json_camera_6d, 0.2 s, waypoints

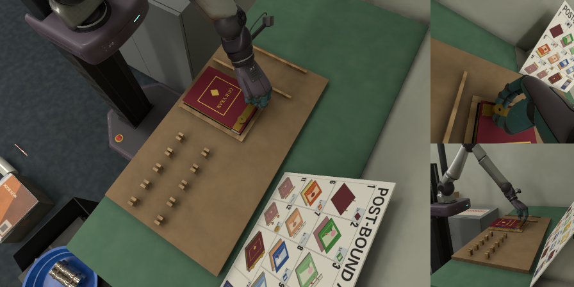R 122 -135 721, 5 34 94, 59 75 -30, 16, tips 15 29 124, 24 60 125, 6 59 125, -10 43 56, -22 42 51. Base. Camera 702, -4 -34 -94
{"arm": {"position": [0.122, -0.135, 0.721], "rotation": [0.809, -0.566, 0.162, 0.586, 0.752, -0.302], "gripper": 0.016, "thumb": [0.015, 0.029, 0.124], "index": [0.024, 0.060, 0.125], "middle": [0.006, 0.059, 0.125], "ring": [-0.010, 0.043, 0.056], "little": [-0.022, 0.042, 0.051]}, "base": [0.000, 0.000, 0.000]}

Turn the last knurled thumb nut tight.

{"arm": {"position": [0.120, -0.136, 0.721], "rotation": [0.998, 0.037, -0.055, -0.054, 0.937, -0.346], "gripper": 0.001, "thumb": [0.018, 0.050, 0.117], "index": [0.022, 0.050, 0.122], "middle": [0.006, 0.053, 0.121], "ring": [-0.010, 0.043, 0.056], "little": [-0.021, 0.042, 0.051]}, "base": [0.000, 0.000, 0.000]}
